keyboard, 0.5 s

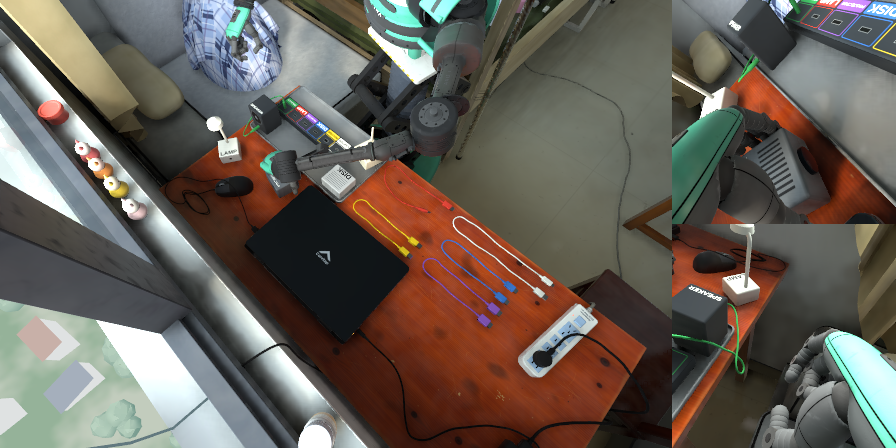R -296 766 933, 26 93 -27, -71 0 -70, 14, tips 18 26 106, 17 68 107, 7 43 74, -10 41 66, -21 39 59. L -173 845 531, 0 100 -1, 52 -1 -85, 93, tips 15 7 124, 21 -101 125, 4 -101 125, -13 -101 122, -27 -98 106. Base. Camera 878, -3 91 41, 100 3 0

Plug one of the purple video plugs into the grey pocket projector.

L> f1 x10 thumb 0 -5 0 index 0 6 0 middle 0 5 0 ring 0 5 0 little 1 7 3
